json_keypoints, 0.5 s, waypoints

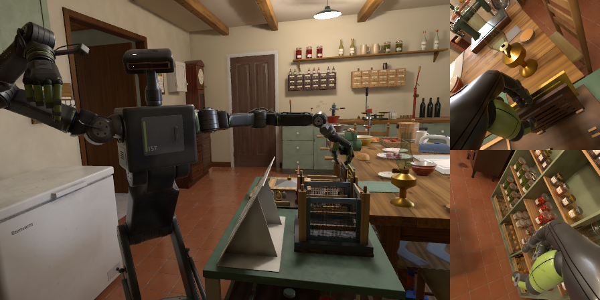R 374 -357 488, 0 0 -100, 100 0 0, 22, tips 15 21 124, 15 72 125, 6 43 74, -10 40 66, -21 39 60. L 302 778 198, -1 -2 -100, -71 -71 2, 22, tips 15 -28 124, 24 -65 126, 6 -66 125, -10 -40 66, -22 -39 59. Base. Camera 1206 -386 514, -85 50 -17, 52 86 -4
{"right": {"points": [373.8, -357.0, 607.9, 352.9, -356.9, 487.9, 394.5, -356.9, 487.9], "thumb": [14.6, 21.1, 124.2], "index": [15.2, 72.0, 125.1], "middle": [6.0, 43.5, 74.4], "ring": [-10.0, 40.1, 65.9], "little": [-21.3, 39.3, 59.5]}, "left": {"points": [303.9, 779.6, 317.9, 287.2, 762.7, 198.3, 317.1, 792.4, 197.4], "thumb": [15.1, -28.2, 124.1], "index": [23.7, -65.1, 125.7], "middle": [5.8, -65.5, 125.1], "ring": [-9.8, -40.3, 65.8], "little": [-21.6, -38.9, 59.3]}, "base": [0.0, 0.0, 0.000]}

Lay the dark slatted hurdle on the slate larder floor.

{"right": {"points": [374.5, -357.2, 607.6, 353.6, -357.1, 487.7, 395.1, -357.1, 487.6], "thumb": [15.2, 21.2, 124.4], "index": [14.7, 72.1, 125.3], "middle": [5.9, 43.6, 75.1], "ring": [-10.2, 40.0, 66.3], "little": [-21.5, 38.7, 60.0]}, "left": {"points": [308.0, 783.4, 289.6, 289.5, 765.1, 170.5, 320.0, 795.1, 168.9], "thumb": [15.3, -28.2, 124.1], "index": [23.7, -66.0, 125.7], "middle": [5.8, -65.9, 125.2], "ring": [-9.8, -41.1, 65.0], "little": [-21.4, -38.8, 59.4]}, "base": [0.3, -0.3, 0.000]}
